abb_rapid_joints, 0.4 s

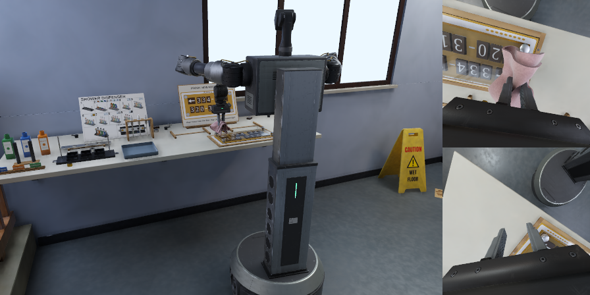R joints 96 35 -112 120 -72 -4 118, 440 -239 122, 0 0 -100, -82 58 0, 43. L joints 96 34 -114 119 -69 -5 1, 443 235 114, 0 -1 -100, -16 99 -1, 16. Torso joints 816. Base. Camera -1429 653 646, 92 -21 -34, -22 -98 -1
T_ROB_R: MoveAbsJ [96.1,35.2,-111.9,119.8,-71.6,-4.5,118.3], vmax, fine, tool0;
T_ROB_R: g_MoveTo 42.6;
T_ROB_L: MoveAbsJ [96.1,34.5,-113.9,119.0,-69.2,-5.3,1.3], vmax, fine, tool0;
T_ROB_L: g_MoveTo 16.3;
Set_torso [815.7];
Set_base [0.0,0.0,0.0];

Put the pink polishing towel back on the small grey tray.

T_ROB_R: MoveAbsJ [95.0,35.1,-112.3,119.1,-71.0,-5.5,117.7], vmax, fine, tool0;
T_ROB_L: MoveAbsJ [98.1,54.2,-116.2,120.9,-70.5,-5.6,-16.4], vmax, fine, tool0;
T_ROB_L: g_MoveTo 9.1;
Set_torso [824.7];
